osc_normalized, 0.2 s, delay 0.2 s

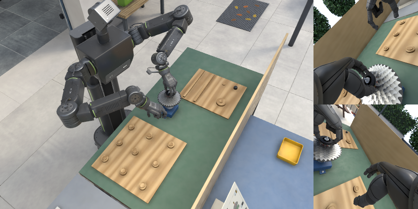R 513 -92 212, 0 0 -100, 76 65 0, 60, tips 12 3 105, 20 76 105, 5 76 105, -8 34 55, -18 33 50. L 438 96 175, 2 0 -100, -98 19 -2, 32, tips 13 -17 104, 20 -62 105, 4 -62 105, -9 -34 52, -18 -34 46. Base. Camera 1067 -626 1259, -45 44 -78, 74 67 -4

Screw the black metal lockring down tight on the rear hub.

[0.000, 0.000, 0.000, 0.000, 0.000, 0.000, -0.47, 0.000, 0.000, 0.000, 0.000, 0.000, 0.000, 0.000, 0.000, 0.000, 0.000, 0.000, 0.000, 0.000, 0.000, 0.000, 0.008, -0.001, 0.004, -0.001, 0.000, -0.555, 0.58, 0.000, 0.000, 0.000, 0.000, 0.000, 0.000, 0.000, 0.000, 0.000, 0.001, -0.001, -0.011, -0.001, -0.003, -0.008, 0.000, 0.000, 0.000]
